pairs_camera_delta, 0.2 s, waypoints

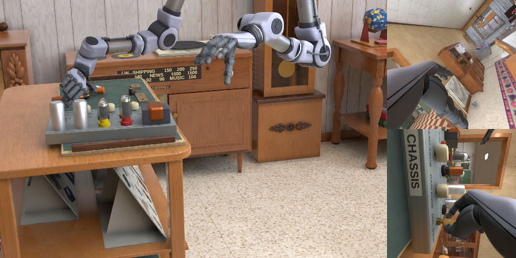R -423 -78 1866, -58 73 -37, 55 2 -83, 4, tips 15 33 124, 22 59 126, 5 44 66, -12 41 59, -27 39 53. L 54 -153 1518, -39 91 -16, 64 39 67, 96, tips 15 12 123, 26 -105 124, 5 -106 125, -16 -106 122, -40 -102 103. Base. Camera 573, -2 -95 -31

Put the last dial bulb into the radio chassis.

R: position x=+0 y=+1 z=+0 rotation rx=+0.2 ry=+1.9 rz=-0.1 grip=-4 thumb thumb_x=+2 thumb_y=+10 thumb_z=-3 index index_x=-1 index_y=-9 index_z=-3 middle middle_x=+0 middle_y=+0 middle_z=-1 ring ring_x=+0 ring_y=+1 ring_z=-1 little little_x=+0 little_y=+1 little_z=-1 | L: position x=+0 y=+0 z=+0 thumb thumb_x=+0 thumb_y=+0 thumb_z=+0 | base forward=+0 left=+0 turn_left=+0.0
